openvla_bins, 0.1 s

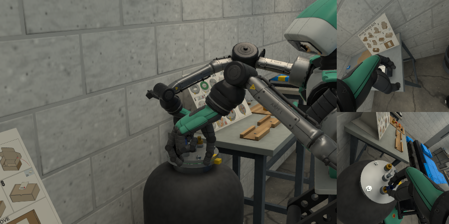R 60 98 1471, 3 97 26, 76 -19 62, 9, tips 15 34 125, 24 58 126, 6 57 126, -10 41 59, -21 41 54. L 56 107 897, 4 96 26, 98 1 -17, 44, tips 15 -17 125, 24 -76 125, 6 -77 125, -10 -40 66, -22 -39 60. Base. Camera 567, -3 -97 -26

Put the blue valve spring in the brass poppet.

129 130 129 126 129 130 0 128 128 128 128 128 128 128 128 128 128 128 128 128 128 128 128 128 128 128 128 128 117 128 128 128 128 128 128 128 128 128 128 128 128 128 128 128 128 128 128
